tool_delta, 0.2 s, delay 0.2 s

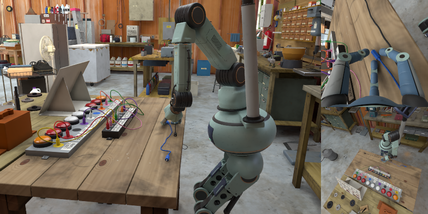R 48 444 1328, -20 64 74, 16 77 -62, 28, tips 0 -22 147, 19 10 147, -19 10 147. Base. Camera 464, 0 27 96, 100 -1 0

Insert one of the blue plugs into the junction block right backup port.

R500501503500500500490t500505500i495498500m505498500
